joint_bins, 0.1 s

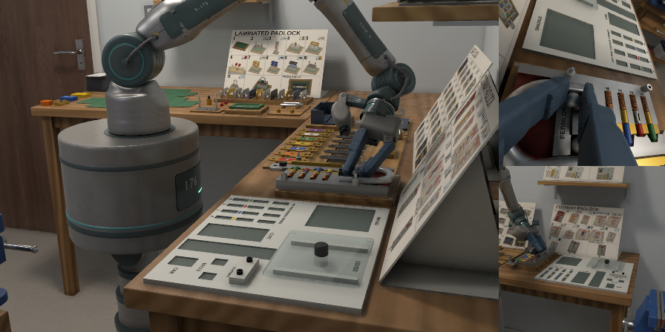R joints -12 53 90 -42 74 -44, 560 -49 54, -25 -71 -65, -97 20 16, 18. Torso joints 213. Base. Camera 748 -1232 423, -32 90 -29, 95 32 -3

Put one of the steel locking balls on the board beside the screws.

128 126 128 129 129 127 32 128 128 128 128
